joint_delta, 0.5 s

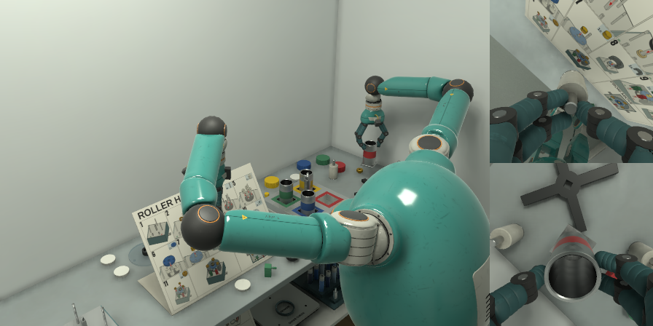R joints 103 111 -100 93 -73 83 138, 361 -572 158, -2 0 -100, 74 67 -1, 41, tips 0 -29 145, 12 29 147, -12 28 146. L joints 99 76 -58 108 -72 105 -1, 421 248 267, 1 1 -100, 52 -85 0, 3, tips 0 11 145, 12 -11 147, -12 -6 145. Torso joints 470. Base. Camera -336 1043 979, 56 -69 -46, -78 -62 -4

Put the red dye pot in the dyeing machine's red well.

R516470571674499523426485t500516496i500487497m500488497 L499501500500500499500497t500496498i500508497m500499500 B500500500
